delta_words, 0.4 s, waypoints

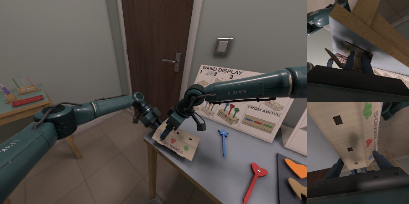R 68 363 340, -35 93 10, -57 -12 -82, 88. L 54 397 365, 65 62 -43, 42 18 89, 22. Base. Head 0 32. Camera 417, 0 53 85, 100 0 0

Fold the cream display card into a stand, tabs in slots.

R right 2 down 9 away 2 tipaway 4 tipright 4 close 8 L left 2 down 14 near 2 tipleft 2 open 1 B499500500
